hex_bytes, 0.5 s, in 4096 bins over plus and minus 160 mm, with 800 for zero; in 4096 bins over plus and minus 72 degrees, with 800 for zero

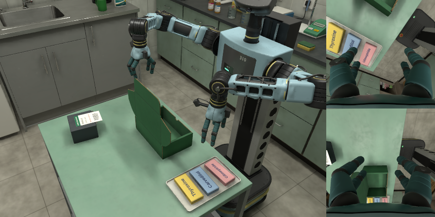R -102 639 1136, 1 100 0, 85 0 53, 69, tips 19 -43 131, 19 43 131, -19 43 131, -19 -43 131. L 193 708 789, 0 100 0, 48 0 88, 101, tips 19 59 132, 19 -58 132, -19 -58 132, -19 58 132. Base. Camera 850, 0 60 80, 100 0 0

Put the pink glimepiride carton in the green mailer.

80080080080080080061A80080080080080080080080080080080080070F74F8DC7FD7FEE67435800787803800898809800898808800768809800800800
